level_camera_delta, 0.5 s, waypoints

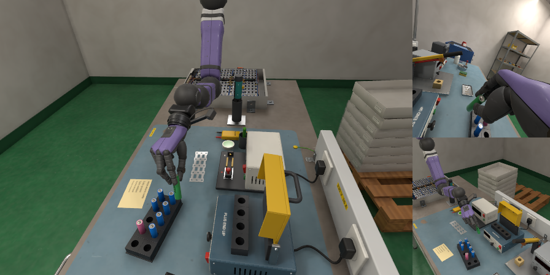R -100 443 434, 9 88 -47, -54 -35 -76, 11, tips 15 35 122, 23 61 123, 6 60 123, -8 29 64, -17 31 57. Base. Camera 643, -3 59 81, 100 5 0

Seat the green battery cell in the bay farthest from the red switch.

R606501499517440515489t502511496i499495499m500496499r500500499l500500501 B500500500
